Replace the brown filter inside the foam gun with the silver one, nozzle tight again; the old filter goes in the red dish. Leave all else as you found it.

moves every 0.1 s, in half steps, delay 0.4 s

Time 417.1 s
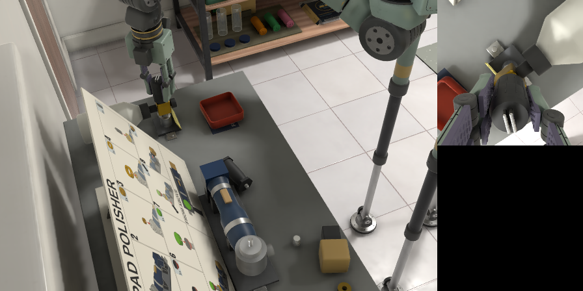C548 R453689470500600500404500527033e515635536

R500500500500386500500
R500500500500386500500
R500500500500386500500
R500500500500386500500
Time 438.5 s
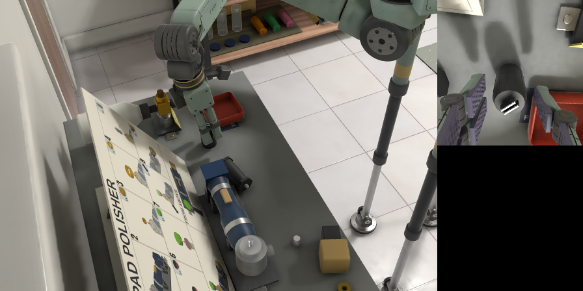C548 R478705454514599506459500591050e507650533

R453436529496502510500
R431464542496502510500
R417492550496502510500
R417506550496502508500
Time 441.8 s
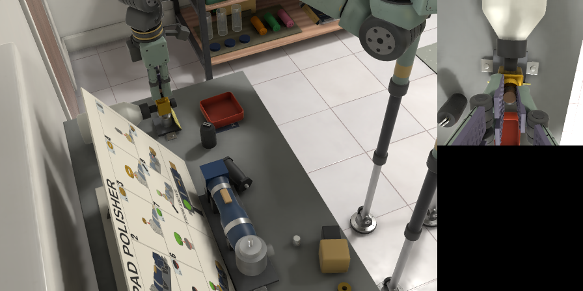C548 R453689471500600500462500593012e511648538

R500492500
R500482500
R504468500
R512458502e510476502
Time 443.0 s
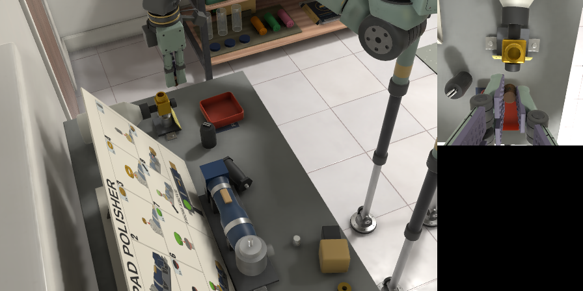C548 R465682473499600500463500593012e517643544

R526566507
R512548504
R502524500
R500508500
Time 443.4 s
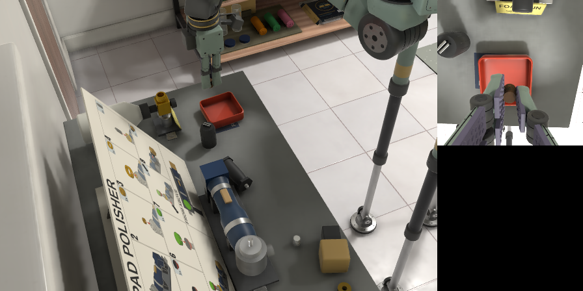C548 R483691478499600500463499593012e527647555

hold
hold
R500512500
R500524500
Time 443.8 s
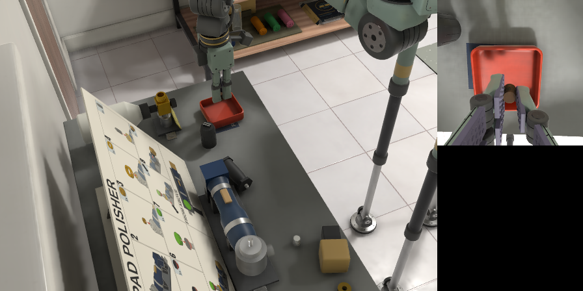C548 R486701479500600500463500593012e528653558

R500534500
R500536500
R500528500
R500520500
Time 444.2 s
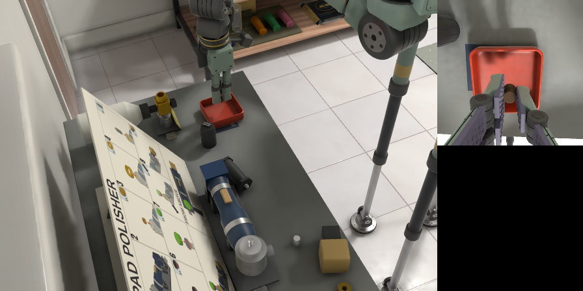C548 R486703479500600500463500593012e528653558

R500514500
R500514500
hold
R500504500
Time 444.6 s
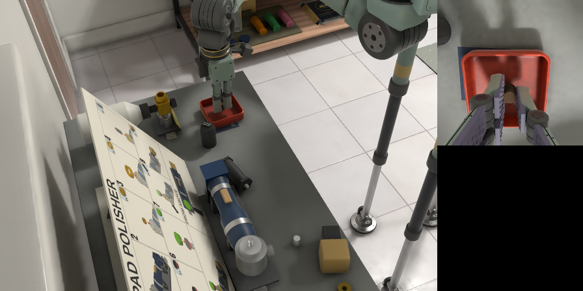C548 R486710479500600500463500593012e528657559

hold
hold
R500500500
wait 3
R500500500500500500510
hold
hold
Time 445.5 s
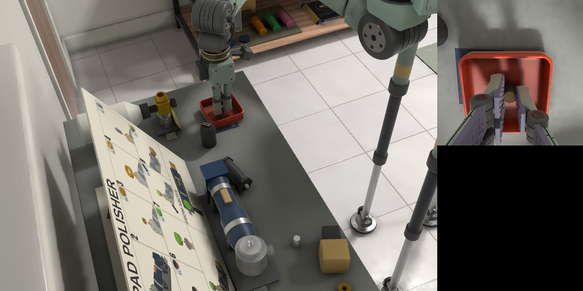C548 R486711479500600500463500593012e528658559

hold
R500496500
R500482500
R502464496
R504446488498498504500
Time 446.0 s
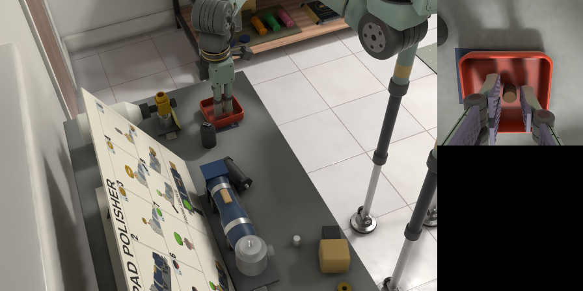C548 R486711479500600500463500593022e528658559

R511440470494494508512
R522452443488490516500
R532468419483488524500
R536484407481486528500
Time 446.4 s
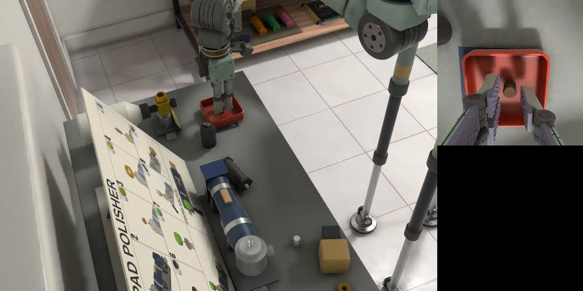C548 R487708479500600500463500593022e528656559

R537492403481486528500
R539496403485486524500
R541496399487486520500
R539496401492486516500
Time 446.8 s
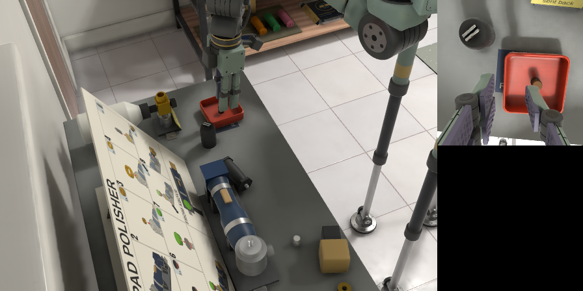C548 R490697468489599493457502590034e526652556

R541496401496484512500
R541496403500486508500
R541496399504486504500
R541496401508486498500
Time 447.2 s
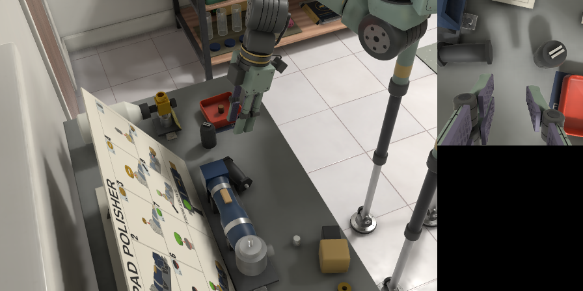C548 R498696447473594481448502585034e519649548

R543496401510486494500e453502371
R543496403512486490500e458520367
R543498403516484484500
R543498405519484480500
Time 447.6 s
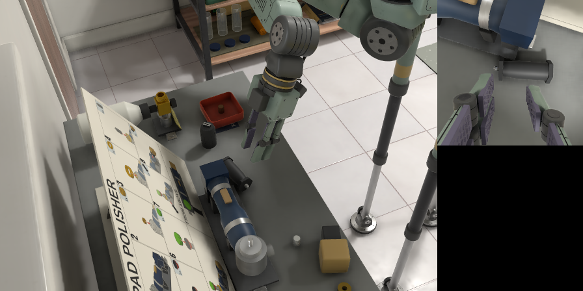C548 R506695426469592478439498579034e507641528

R542502407521484477500
R536514421519486476500
R528522437517488478500
R517526464512490484500
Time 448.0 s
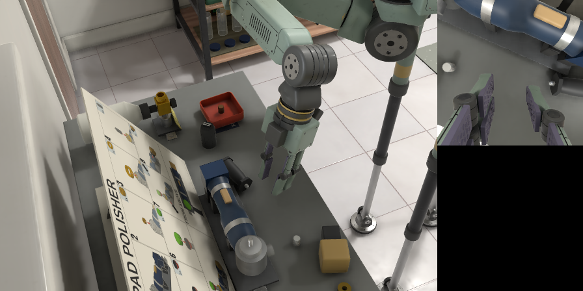C548 R514694405478596484431496572034e499642500

R508524484506494490500
R502514496502498496500
hold
hold
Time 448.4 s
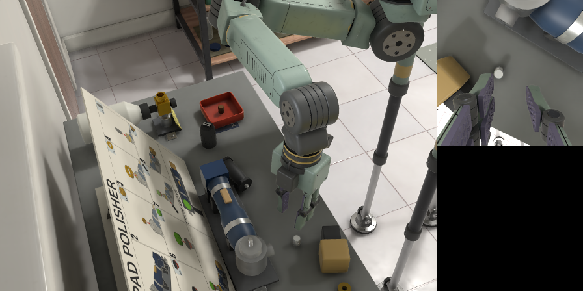C548 R521697388496600497423499564034e498644476

hold
R500516500500500500492
R500534498
R500544498
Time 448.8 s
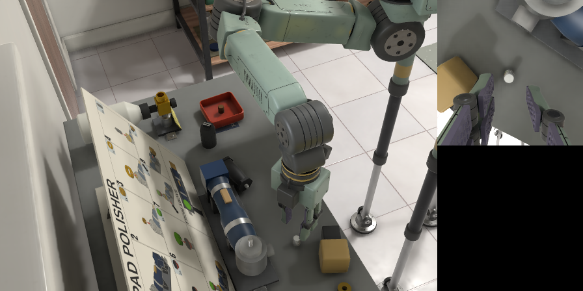C548 R522700385500600500422500562034e498647472

R500542498
R500538498
R500534500
R500522500
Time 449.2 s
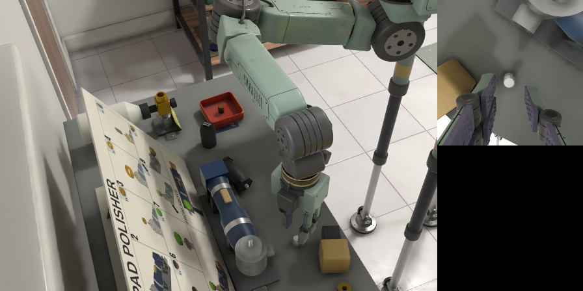C548 R522704385500600500422500562027e498648472

hold
hold
R500498500500500500482
hold
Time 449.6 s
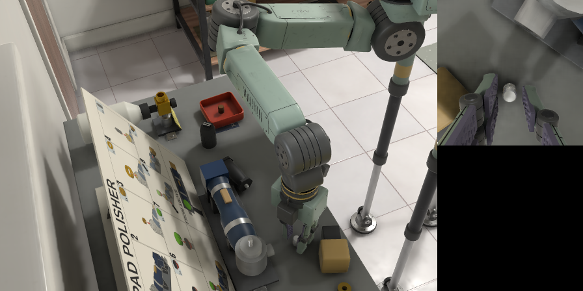C548 R522712385500600500422500562026e497652472

hold
hold
hold
hold
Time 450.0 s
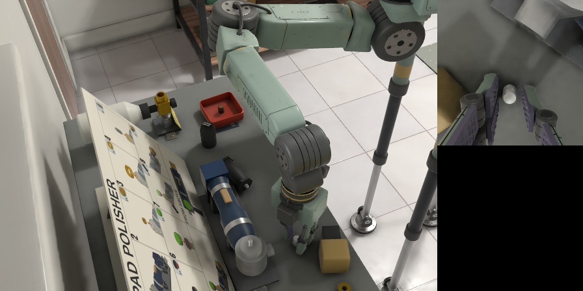C548 R522712385500600500422500562024e497653472

hold
hold
hold
hold
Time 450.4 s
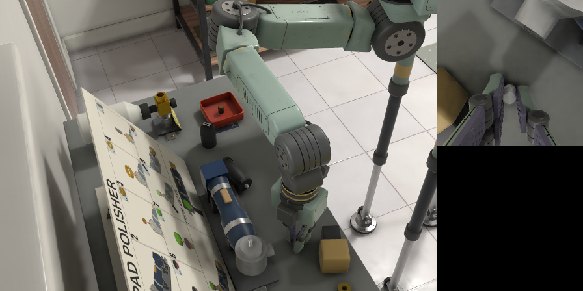C548 R522712385500600500422500562013e497653472

R500484502
R498462504498500502500
R490436514496502506500
R481422528494504510500
R469420547490508516500
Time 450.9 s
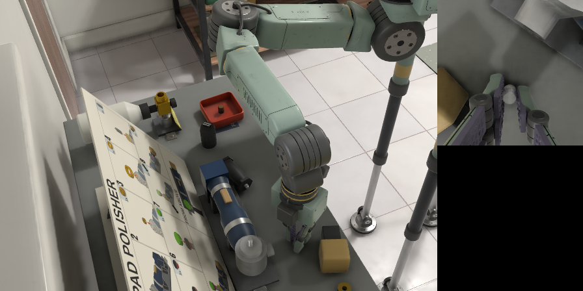C548 R522712385500600500422500562012e497653472

R456432565485510520500
R446452577481512524500
R440466584479514525500
R438474588481514524500
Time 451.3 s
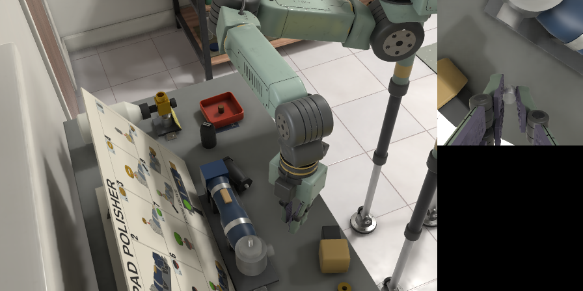C548 R519698389495600496423498564012e497646476

R438478586483512520500
R436480584486512516500
R436480582488514510500
R434480582492514506500
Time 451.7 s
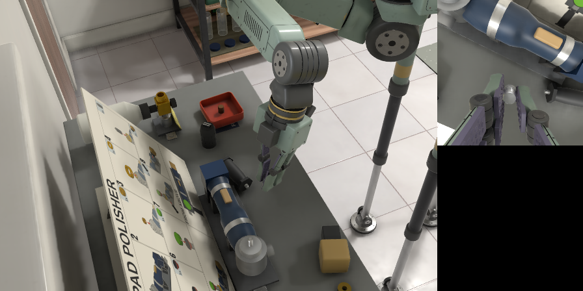C548 R508689406476596484430494571012e499639499

R430482582494512502500
R428484582496512496500e530536575
R426486582498514492500
R426488578502514488500
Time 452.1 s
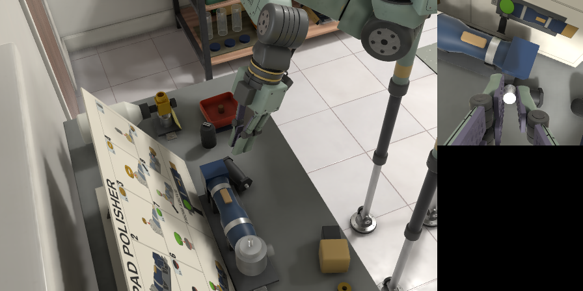C548 R497685422466591478436495577012e505642524

R426490574506514484500
R422492578511514478500
R424494574513514476500
R428494568515512476500
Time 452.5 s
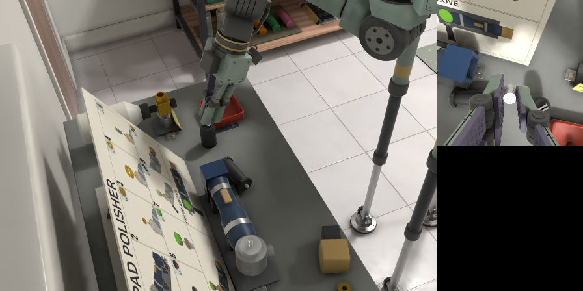C548 R481681442466591478445500583012e513649541

R434496560515512476500
R445506551515512476500
R455518543515510478500e487482472
R471526527512508484500e493474476
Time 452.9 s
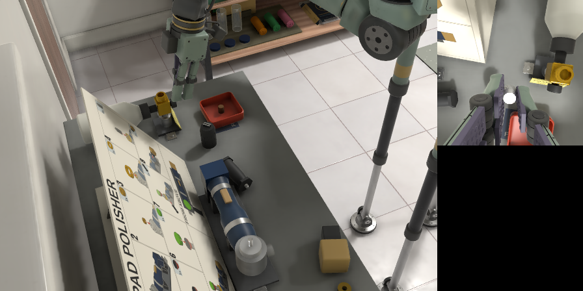C548 R465679459480597487453503588012e515650544

R486528512510506490500e494484482
R496518502506504494500e494496488
R500508500
R500500500
